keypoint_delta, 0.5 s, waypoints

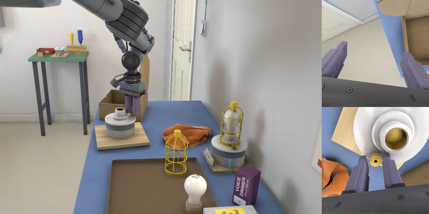R -101 431 1106, 0 100 0, -84 0 55, 27. L -160 241 1553, 42 90 13, -39 31 -87, 94. Base. Camera 549, 1 35 94, 100 -3 0

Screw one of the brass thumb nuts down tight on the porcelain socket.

R500498500501500548498500451 L500500500 B500500500
